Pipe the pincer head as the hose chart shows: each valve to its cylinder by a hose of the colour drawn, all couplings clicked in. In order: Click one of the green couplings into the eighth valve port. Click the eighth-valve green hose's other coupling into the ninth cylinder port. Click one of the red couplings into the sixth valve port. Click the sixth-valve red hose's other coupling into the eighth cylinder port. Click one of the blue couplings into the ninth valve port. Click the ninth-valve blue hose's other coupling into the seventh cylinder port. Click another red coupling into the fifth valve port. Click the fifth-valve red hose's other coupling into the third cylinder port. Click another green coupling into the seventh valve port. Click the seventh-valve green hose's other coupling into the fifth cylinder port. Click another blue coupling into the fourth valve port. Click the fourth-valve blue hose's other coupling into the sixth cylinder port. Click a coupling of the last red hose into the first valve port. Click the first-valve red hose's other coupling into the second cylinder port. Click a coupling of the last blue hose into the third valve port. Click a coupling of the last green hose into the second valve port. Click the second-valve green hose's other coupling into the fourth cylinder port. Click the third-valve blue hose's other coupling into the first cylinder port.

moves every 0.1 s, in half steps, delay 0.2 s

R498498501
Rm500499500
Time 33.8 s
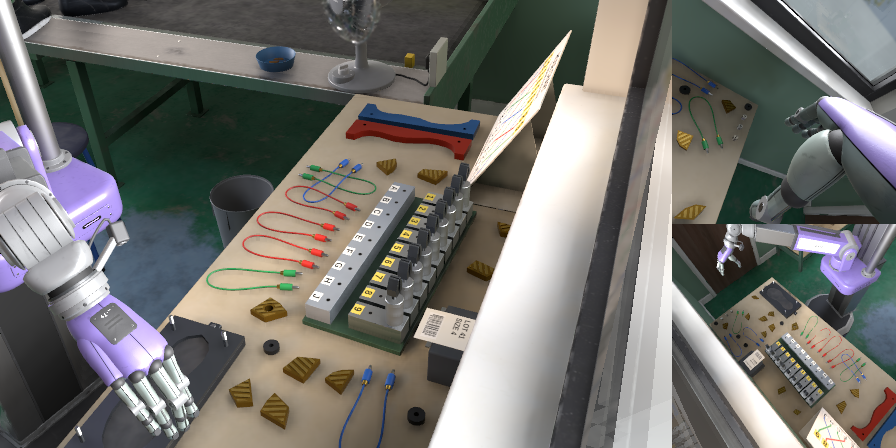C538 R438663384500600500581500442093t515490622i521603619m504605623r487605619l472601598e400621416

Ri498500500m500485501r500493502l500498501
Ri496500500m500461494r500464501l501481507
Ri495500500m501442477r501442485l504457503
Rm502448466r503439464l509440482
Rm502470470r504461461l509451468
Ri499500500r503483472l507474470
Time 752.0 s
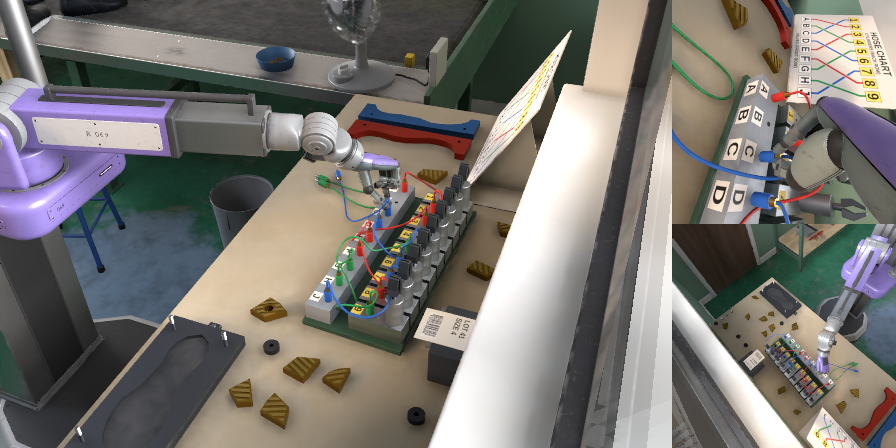C538 R515722555530590469574499568000t512539621i520555621m507533570r492529564l483531556e457675551

hold
Rt505517493i500483493l500500501
R500520492t504509496i499490496m500500505r500500503l500500502
Rt503496500i496503501m500501511r500502510l500500507
R500518492t503489501i494512502m500503512r500501509l500501513
R502514489t504489501i496514502r499502509
R502510489t502491501i496515502m499503508r500501503l500500506
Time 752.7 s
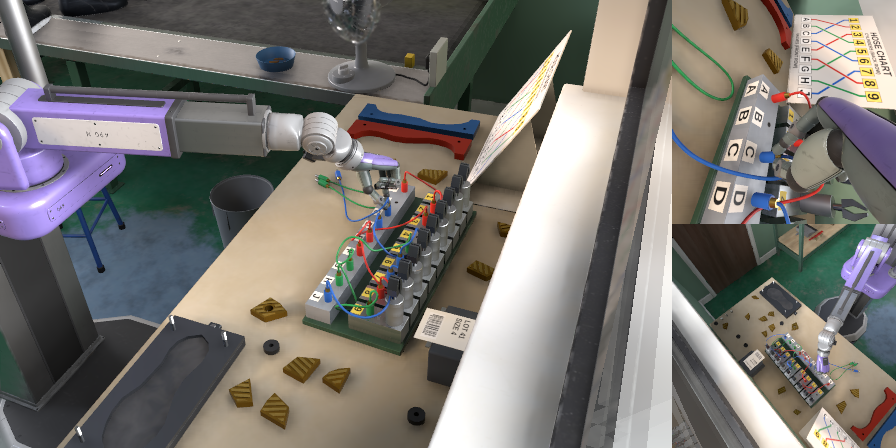C538 R514722555529591469573499568000t512537621i518555621m507533577r492529570l483531560e457675552

R496490499i497509500r500501503l500501503
R486468511t500497500i499501500l500501502
R478458521i500497500m500500501l500501502
R472456531503500503500t500499500
R468462540516500515500t500501500
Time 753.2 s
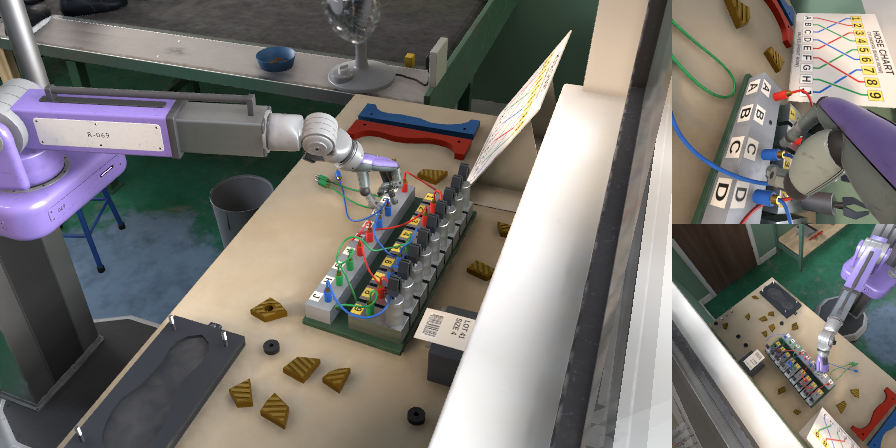C538 R513721555529591469574500568011t515527622i515570623m506536587r492531578l482532569e455672553

R467474544529500526500i500499500
R468488546537500535500
R466498549542498540500
R465508551544498541500
R464516549546498541500
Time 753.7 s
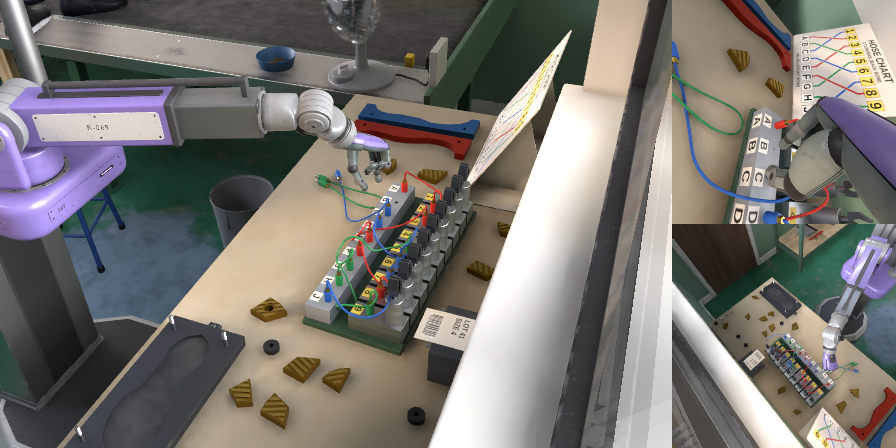C538 R505715567511598487574501568009t515528622i515567623m506536587r492531578l482532570e457665554

R466524549547500543500
R468528546547500543500
R469530544544498541500
R470534540544498539500
R475534534539498536500
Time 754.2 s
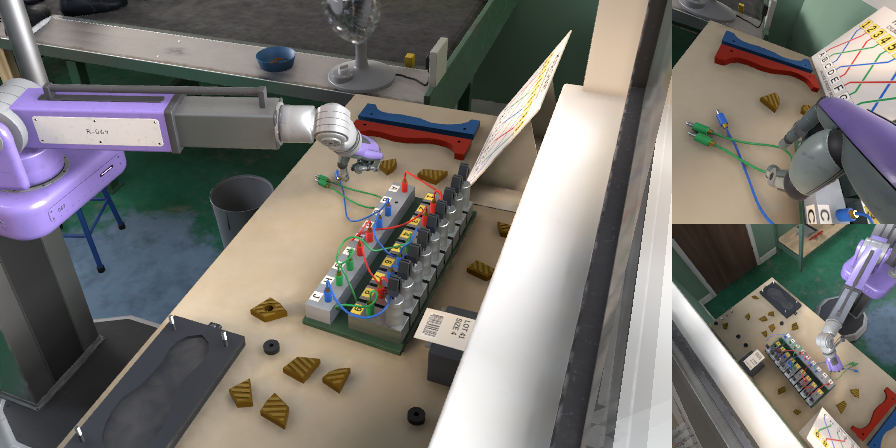C538 R496720581476594524573501569009t515528622i515567623m506536587r492531578l482532570e465674550

R480534529534500533500
R483532522528500524500
R486530518521500518500
R490518509510500510500
R495506503
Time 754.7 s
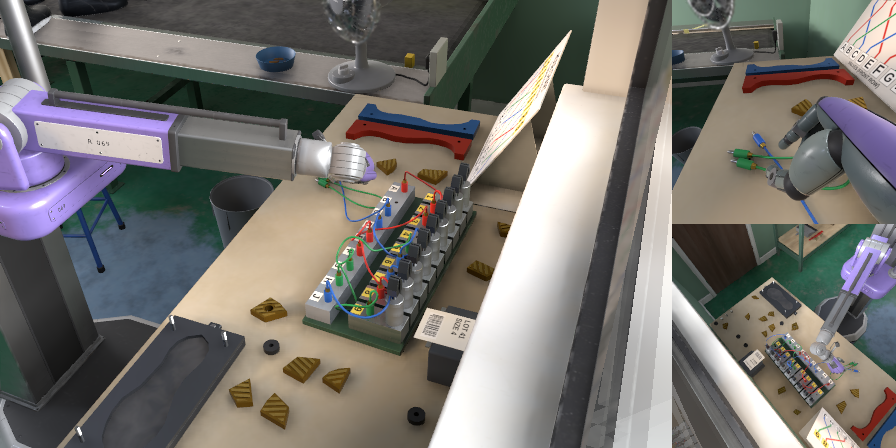C538 R489728590453574549572500570009t515528622i515567623m506536587r492531578l482532570e470691547

hold
hold
hold
R477512507507496494500t500497500i500503500
R460524515512492489500
R461532519
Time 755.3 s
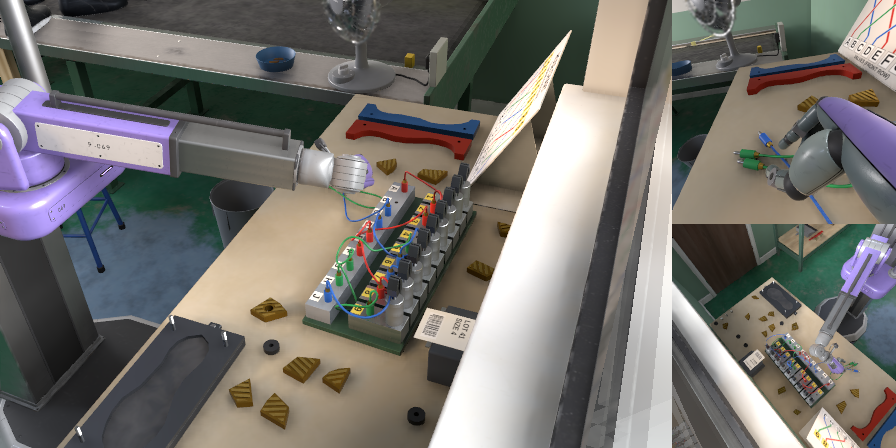C538 R488730591451571551572500570009t515528622i515567623m506536587r492531578l482532570e469693547

R475532516
R486530509
R493522504
R497512505
R500504510
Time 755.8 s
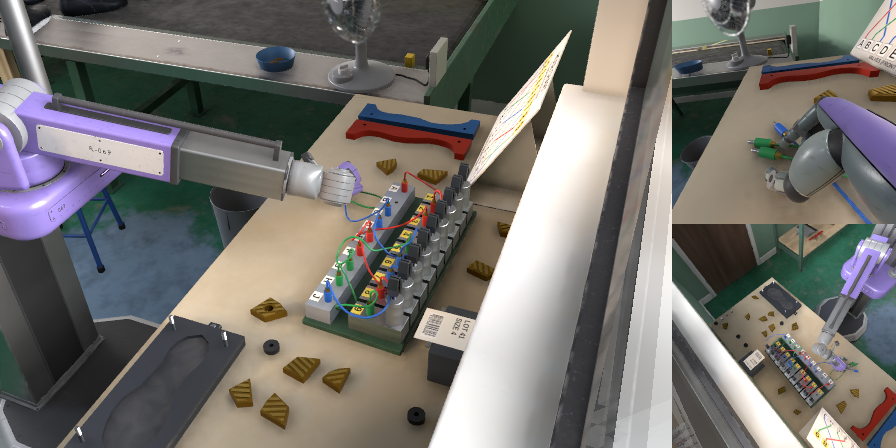C538 R482738595452570553569493572013t515525622i515570623m506536587r492531578l482532570e464702550

R502502516
R500500518t498500500
R494500520t497500500
R488500517t497502500i500498500
R486500511t498502500i500495500
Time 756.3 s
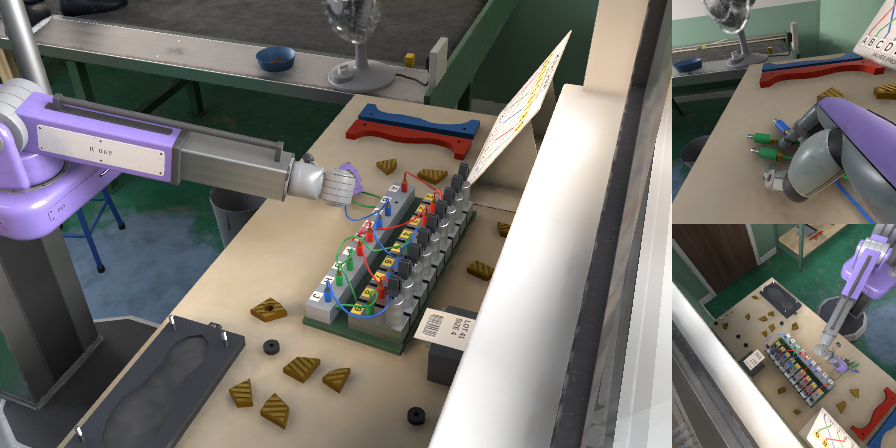C538 R482739599452570552569494572013t517525622i515570623m506536587r492531578l482532570e464702553

R491498504t499507498i501489498m500499498r500500498l500500499
Rt499513496i502484497m500498496r500499496l501499496
R496498499t498500500i500503500m500501500r499500500l500500501
Rt499496502m500501502
R498498498t499494502i499510501r500501502l500501502
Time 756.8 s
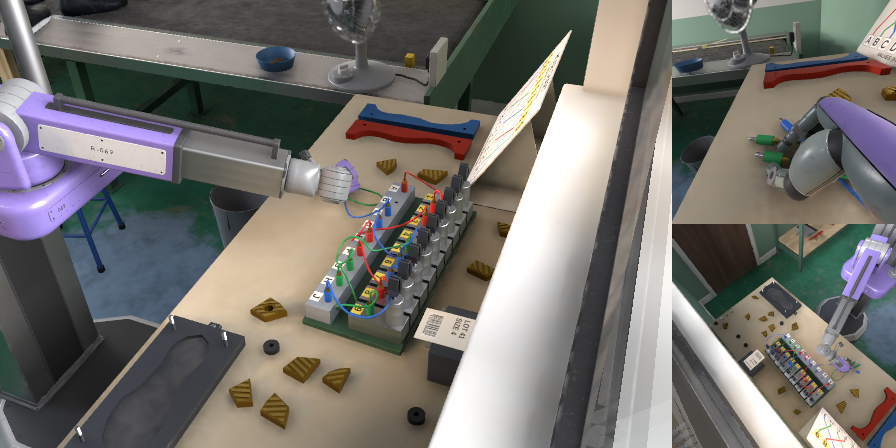C538 R480739600452570552569494572000t516533620i516558621m506535584r492531576l482532568e462702554

Rt499495502i499504500l500501501
R496498501502496500500t499499501i500498500
R491498506502490500500t499504499i501492499m500499498r500499498l501500500
R490502509500488500500t500510497i502488498m500498496r500499496l501499496
R493508506t500511496i502487497m500498496l502499496
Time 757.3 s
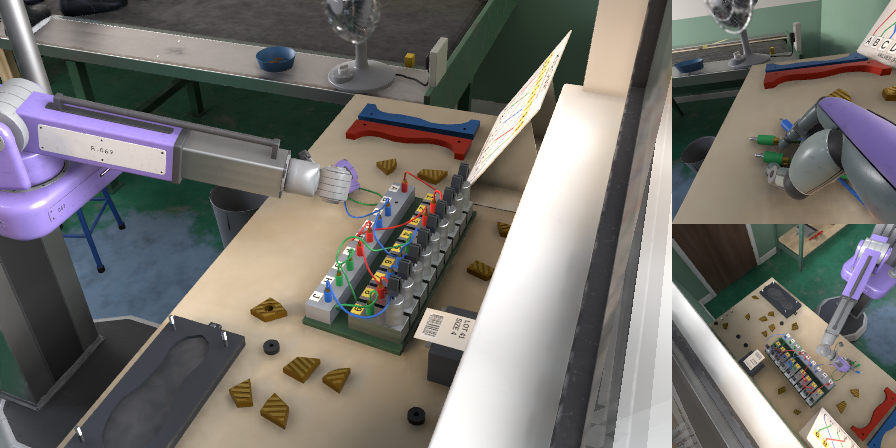C538 R480739600451570552568493573007t516530622i515566623m506536587r492532578l482532570e463702555

R496510501t499498501i500503500m500501502r500500501l500500502
R496512499i499505501m500502503l500501502
Rt497494502i499506501l499501504
R496510501500500498500t497499501i500499500m500500499r500500499l500500501
Rt497504499i500493498m500498496r500499496l501499497
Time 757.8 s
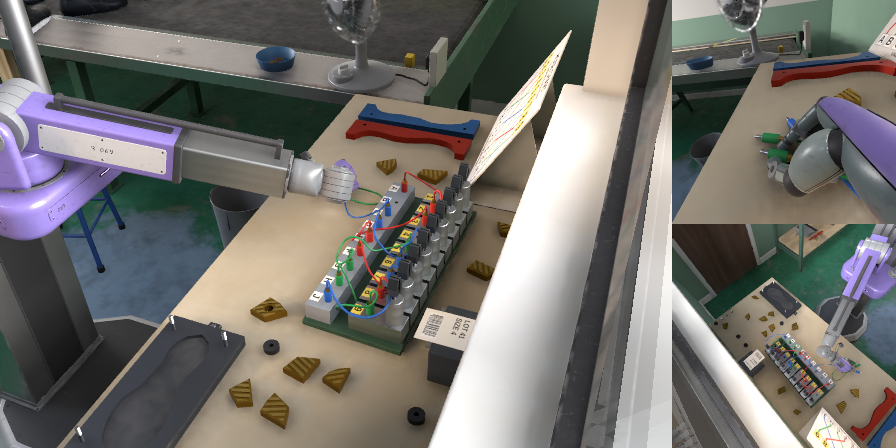C538 R479740601449570550565493576000t519536620i516563622m506536587r492531578l482532569e464703555

Rt497507498i501490497
Ri501490498m500498496r500499496l502499496
Rm500498496r500499496l502500496
Rm500499496r500499496
Rt497509498i501488497m501499496r500499496l501499496
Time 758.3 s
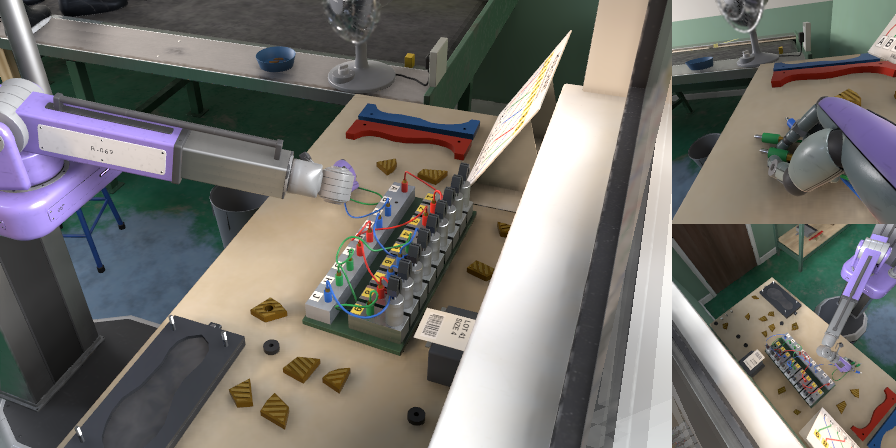C538 R479740601450570550565492576000t519537620i517562622m506534582r492530574l483531565e464703555

Rm501499496r500499496l500499496
Rm500499496r500499496
Rt497509498i501487497m500499496r500499496l500500498
Rm500499496r500499496l500501498
hold
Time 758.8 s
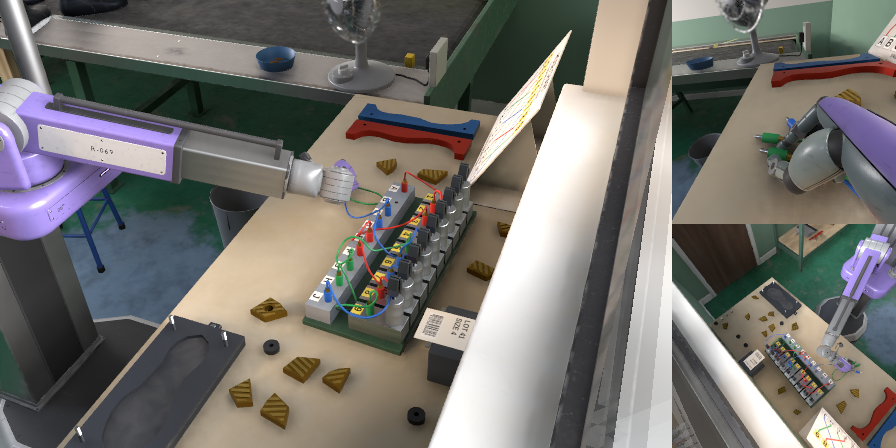C538 R479740601450570550565492576000t520538620i516562622m507532576r492528569l483530559e464703555

Rt497510497m500500497r500500497l500501499
R498508500
R498504500
R498500500m500501498r500501498l501500500
R496496499
R496482499
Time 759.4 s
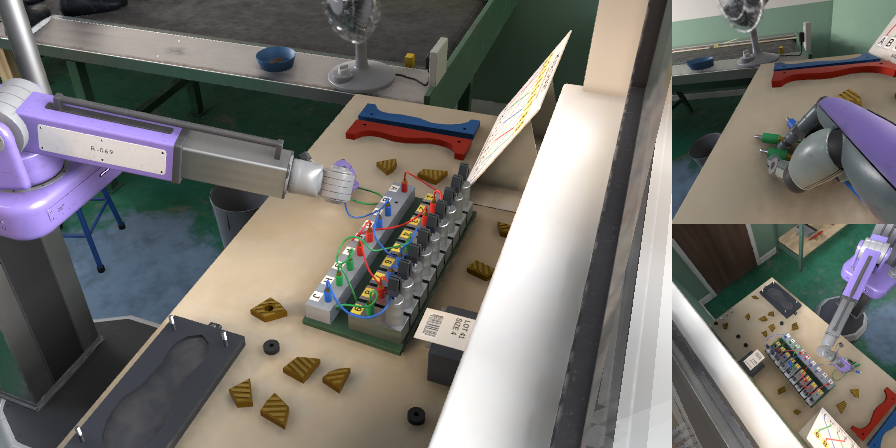C538 R479740601449570550565493576000t519538621i516561622m507532571r492528565l483531557e464703555

R498466498
R501446496500500498500t499508497i501492498r499500498
R502434491496500493500t500505498i501496499m500500501l500500501
R506428488486498483500t501506498m500500503r499501500l500500503
R509436486477498470500m500500504r500501501l500500504
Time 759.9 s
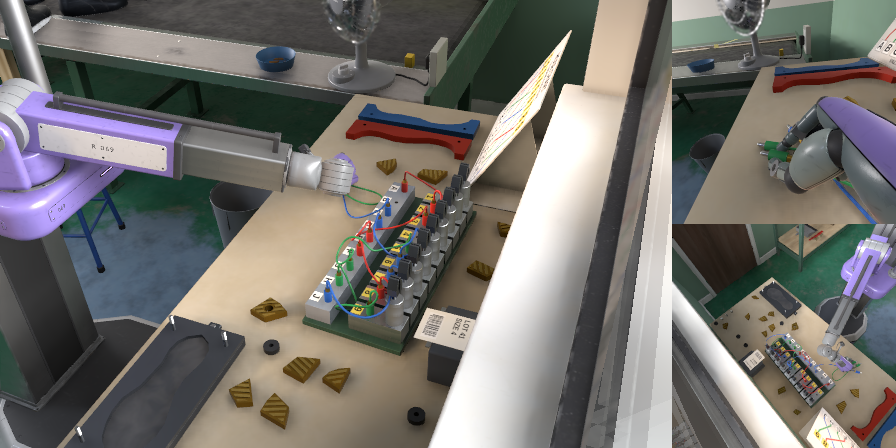C538 R479732601450571549565493576000t516536622i516560622m507533570r492528565l483531556e463694555

R508456488480498476500t501507498i501494499r500501501
R503480493491500488500t501505498i500495499m500500502l501500503
Rm500500502r499500500
R498498498l501500502
hold
